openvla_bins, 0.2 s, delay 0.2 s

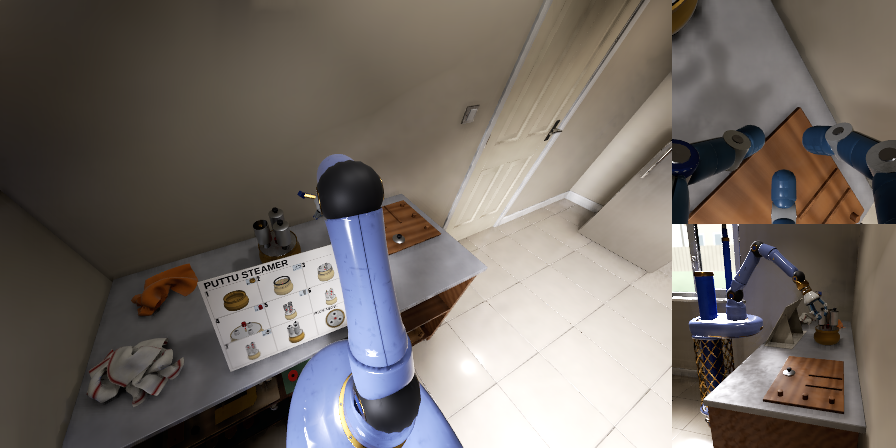R -43 -57 882, -12 23 97, 64 -73 25, 30, tips 0 -24 147, 20 12 146, -20 11 147. Base. Camera 785, 0 -73 -68

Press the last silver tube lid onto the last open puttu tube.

164 136 140 128 140 142 54 128 128 128 128 128 128 128 128 128 128 128 128
